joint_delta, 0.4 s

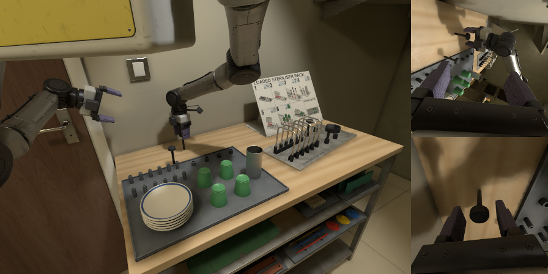R joints 54 2 -100 68 59 -68 -69, 443 63 85, 0 0 -100, -59 -81 0, 54. L joints -33 0 25 136 69 -72 21, 276 248 266, 65 -61 -45, 24 -39 89, 94. Torso joints 579. Base. Camera -321 -274 474, 86 25 -45, 25 -97 -6

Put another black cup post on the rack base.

R491492497477496511492500 B500500500
